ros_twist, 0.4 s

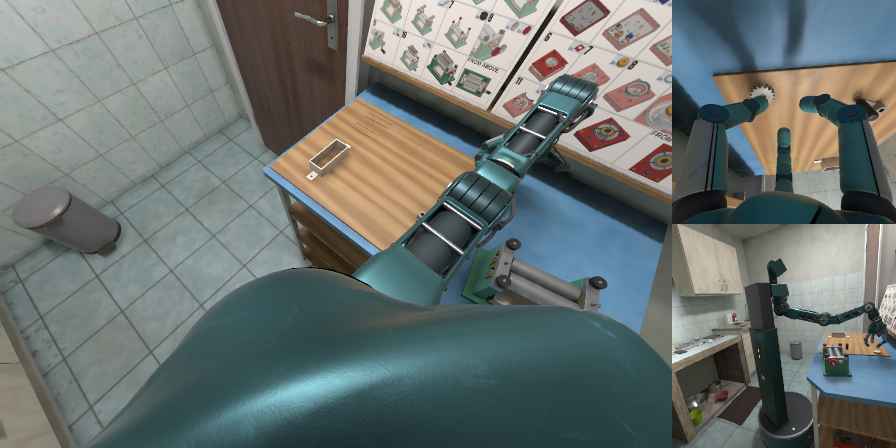R 365 -556 76, 17 20 -97, 4 98 21, 44, tips 0 -30 153, 26 15 152, -26 15 152. Base. Camera 91 -22 589, 45 -16 -88, -34 -94 0

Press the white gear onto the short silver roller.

twist: {linear: {x: 0.043, y: -0.038, z: -0.021}, angular: {x: -0.38, y: 0.29, z: 0.33}}
gripper: {position: 0.044}
thumb: {thumb_x: 0.000, thumb_y: 0.000, thumb_z: 0.000}
index: {index_x: 0.000, index_y: 0.000, index_z: 0.000}
middle: {middle_x: 0.000, middle_y: 0.000, middle_z: 0.000}
cmd_vel: {linear: {x: 0.000, y: 0.000}, angular: {z: 0.000}}
